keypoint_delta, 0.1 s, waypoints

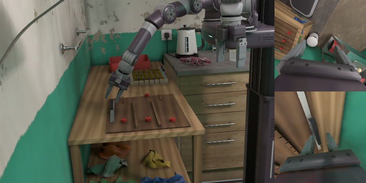R -151 488 1477, -45 88 18, -89 -45 -6, 41. L 306 254 1093, 1 100 0, 41 0 -91, 94. Base. Camera 571, -2 30 95, 100 6 0

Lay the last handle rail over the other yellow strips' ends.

R499515502501500497501501498 L500500500 B500500500
